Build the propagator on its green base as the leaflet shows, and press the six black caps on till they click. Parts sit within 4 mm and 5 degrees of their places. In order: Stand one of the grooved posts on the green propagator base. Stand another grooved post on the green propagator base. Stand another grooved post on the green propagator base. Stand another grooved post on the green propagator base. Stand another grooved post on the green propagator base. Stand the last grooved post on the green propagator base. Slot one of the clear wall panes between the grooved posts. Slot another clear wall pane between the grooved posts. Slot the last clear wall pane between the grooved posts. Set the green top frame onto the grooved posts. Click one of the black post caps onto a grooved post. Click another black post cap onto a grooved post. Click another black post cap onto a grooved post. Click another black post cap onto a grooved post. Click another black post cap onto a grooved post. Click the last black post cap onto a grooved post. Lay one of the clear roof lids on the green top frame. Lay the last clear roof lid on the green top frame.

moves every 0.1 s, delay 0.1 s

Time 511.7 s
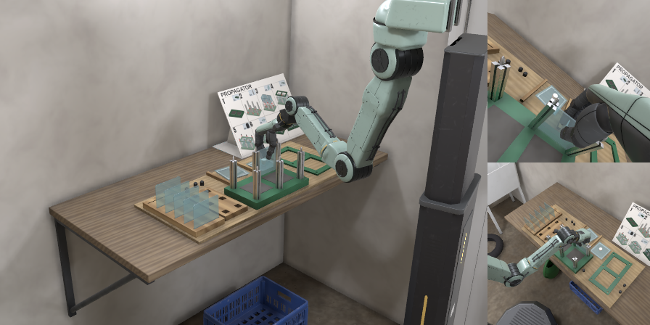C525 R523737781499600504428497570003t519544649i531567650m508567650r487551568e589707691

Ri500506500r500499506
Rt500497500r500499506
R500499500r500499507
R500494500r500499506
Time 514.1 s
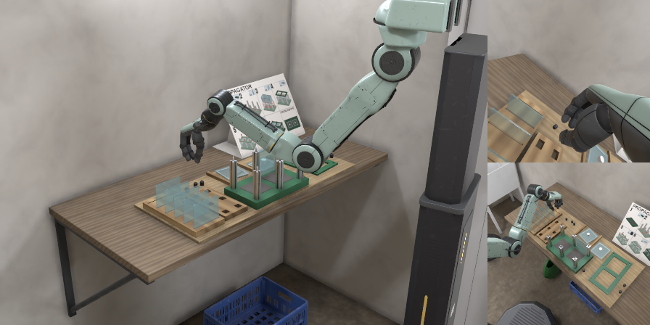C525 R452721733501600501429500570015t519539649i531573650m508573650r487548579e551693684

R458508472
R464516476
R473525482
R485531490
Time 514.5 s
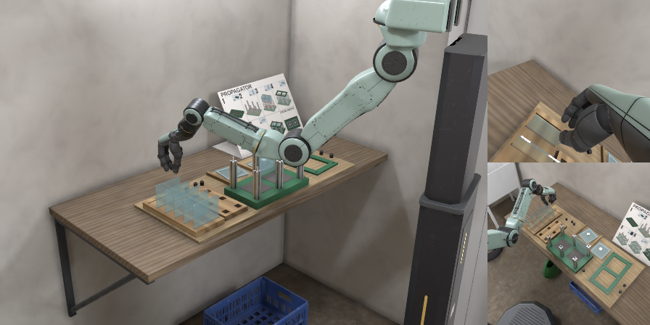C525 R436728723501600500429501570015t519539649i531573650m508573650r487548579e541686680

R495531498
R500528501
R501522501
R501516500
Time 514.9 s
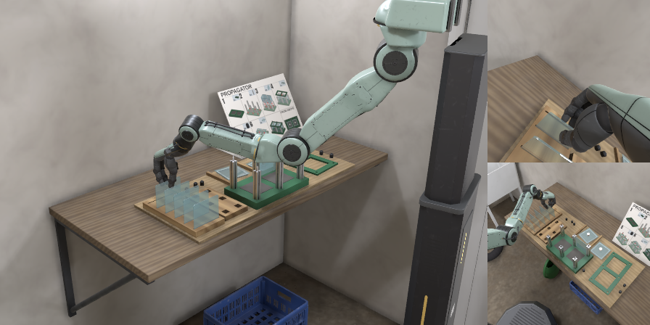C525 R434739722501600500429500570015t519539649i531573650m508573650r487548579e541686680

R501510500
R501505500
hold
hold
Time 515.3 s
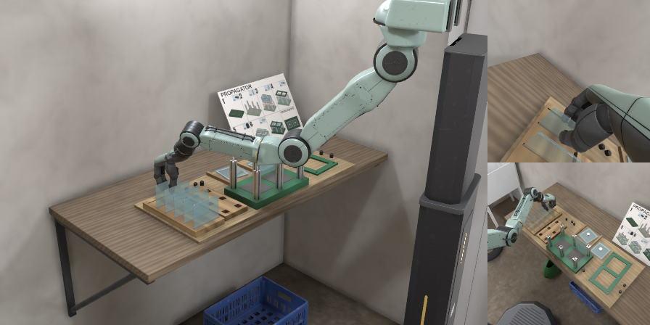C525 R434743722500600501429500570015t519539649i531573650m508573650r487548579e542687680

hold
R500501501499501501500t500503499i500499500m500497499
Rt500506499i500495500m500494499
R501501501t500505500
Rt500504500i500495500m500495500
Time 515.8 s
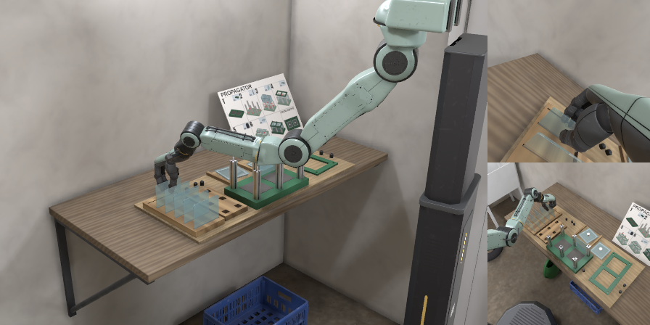C525 R434743722499600500429500571007t519543648i531570650m508569650r487548579e542687680

Rt500503500i500495500m500496500
Rt500504500i500495500m500496500
Rt501500500i500498500m500499500
Rt501506498i499498499m500498499r500500499
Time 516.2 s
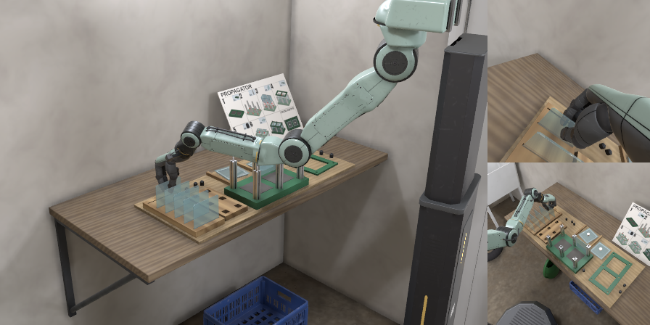C525 R434743722499600500429500571001t519545649i531565650m508565650r487548579e542687680

R500500500t501512496i498496498m499496497r500500496
R500495500t501515494i498494497m499494496
R500487500r500500496
R501478500t502513495i499493497m500492497r500500497
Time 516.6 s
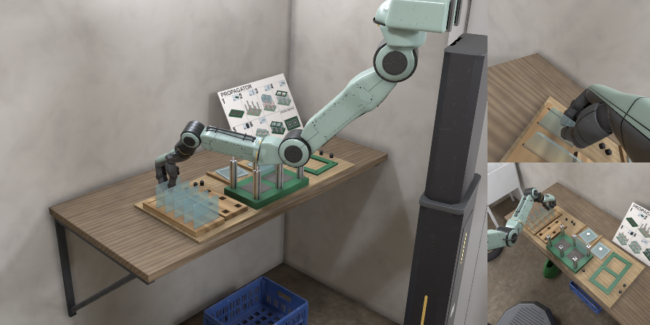C525 R434742722499600500429500571000t519547648i530565650m508565649r487548576e542687680

R503471501i499493498r500500497
R511465506r500501497
R521462512t501513496m499493497r500501497
R531467518501500500500
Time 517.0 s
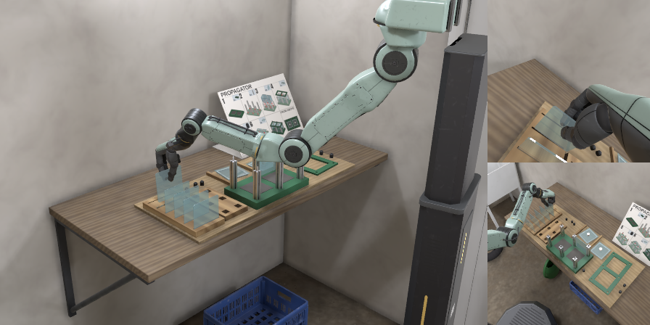C525 R436730723499600500429499571000t520547648i531565650m509564649r487549572e543688680

R538474522r500501497
R543479524
R544480524500500500500
R543481524r500502499
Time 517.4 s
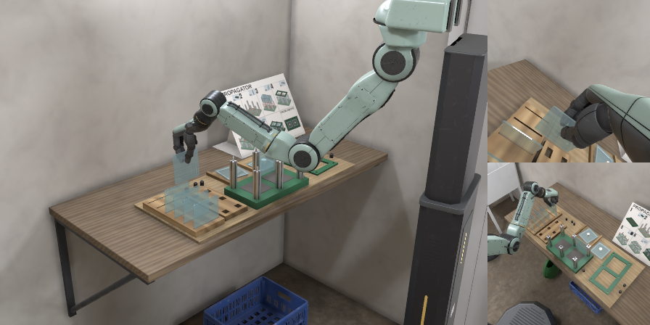C525 R455716733498600501429498571000t520547648i531564650m508564650r487550568e554695684

R543481524
R544481524501500499500
R544481524
R543481525
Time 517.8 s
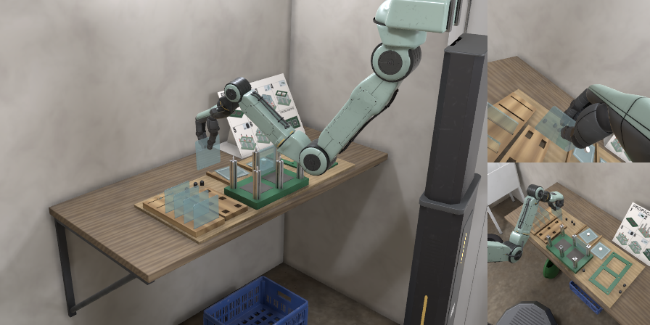C525 R474708744497600502429496571000t520547648i531564650m508564650r487552567e563699688

R542482525500500500500
R540484523
R537487521
R533495518
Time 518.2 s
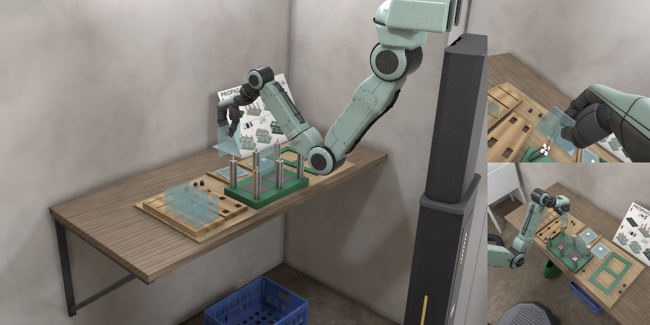C525 R492700754496600503429495571000t520547648i531564650m508564650r487552567e570700693

R527504515501500499500
R517512509
R508515505
R503513501500500500500
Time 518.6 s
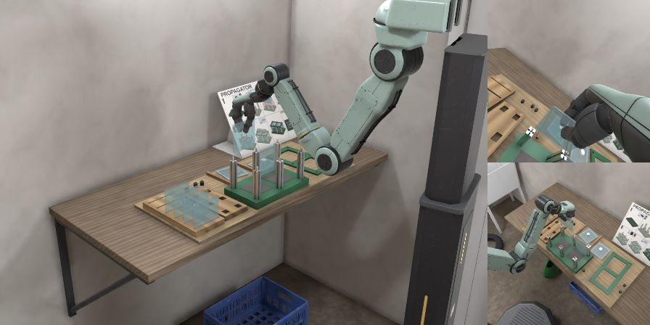C525 R501702759497600503429495570000t520547648i531564650m508564650r487552567e574702693

R501508500
R500504500
R500502500
hold
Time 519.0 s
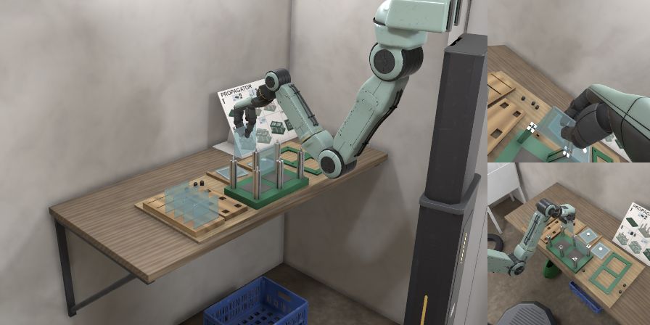C525 R502706759496600503429495570000t520547648i531564650m508564650r487552567e576703692

hold
R500501500502500501500
R500502500503499503500
R500503500
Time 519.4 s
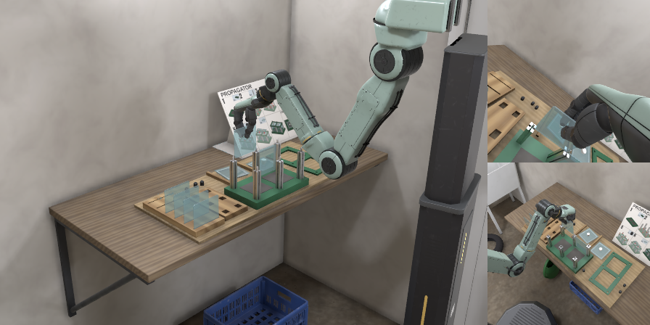C525 R502707760495600505429493570000t520547648i531564650m508564650r487552567e577704691

R501504500
R500507500
R500508500
R500506500
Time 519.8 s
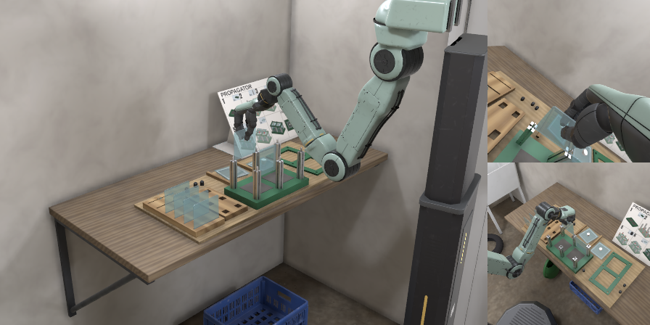C525 R502709760494600506429492570000t520547648i531564650m508564650r487552567e579705689

R500503500
R500501500
hold
hold
R500505500t500513495i499494497
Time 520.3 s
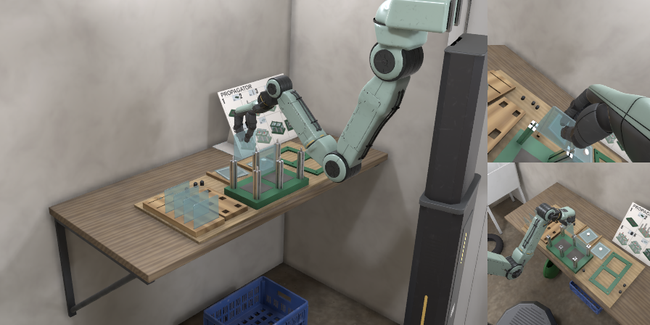C525 R502710760494600506429491570000t520547648i531564650m508564650r487552567e580705688

R500510500
R500516500
R500520500
R501524500
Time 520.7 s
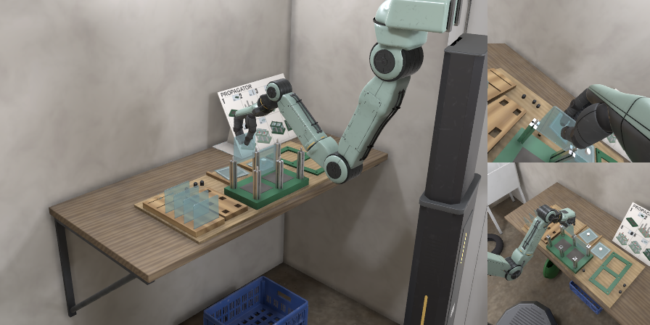C525 R502716760494600506429492570000t519547648i531564649m508564650r487552567e582706686

R501526500
R500527499
R500526499
R500523500
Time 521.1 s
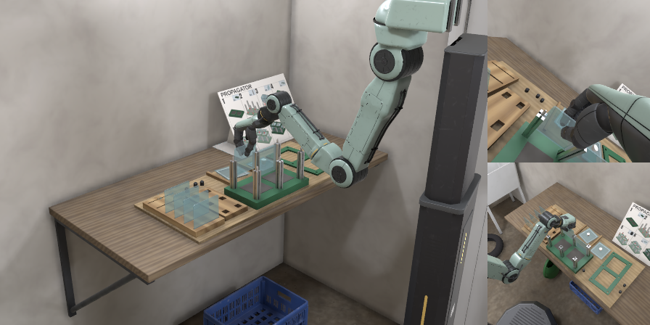C525 R502727760494600506429492570000t519547648i531564649m508564650r487552567e586708682

R500519500
R500514500
R500510500t500510497i499496499m500494497
R501507500t500503499i500499500m500498499
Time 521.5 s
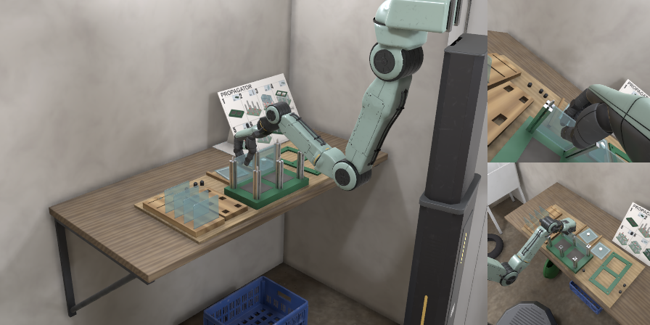C525 R502735760494600506429492570000t519547648i531564649m508564650r487552567e587709681

Rt500499500i500500499m500501500
R500501499i500500499
Ri500501500m500501500
R500501500t500499500i500501500m500501500
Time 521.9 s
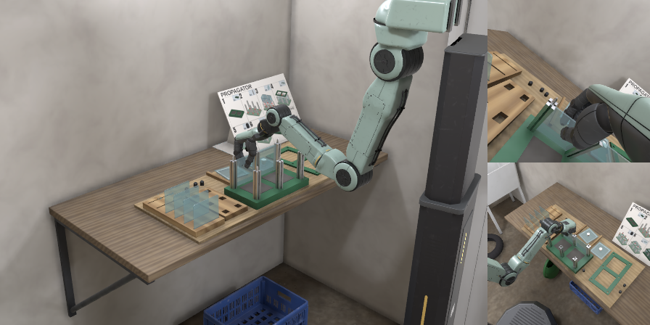C525 R502736760494600506429491570001t519545648i531566649m508565650r487552567e587709680

Rt500497500i500503500m500503500
Rt500493500i500506500m500508500r500498503
Rt500495500m500507500r500497507
Rm500504500r500497508
